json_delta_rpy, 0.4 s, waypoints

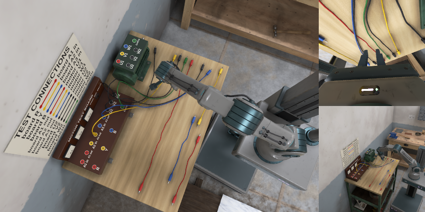R 15 -536 91, -30 13 -94, -43 -90 1, 23. Base. Camera 440 -411 1171, -25 -12 -96, -49 87 2

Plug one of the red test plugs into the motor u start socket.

{"arm": {"position": {"x": -105.1, "y": 13.8, "z": -6.0}, "rotation": {"roll": 8.1, "pitch": 16.1, "yaw": 23.0}}, "base": {"forward": 0.2, "left": 0.0, "turn_left": 0.0}}
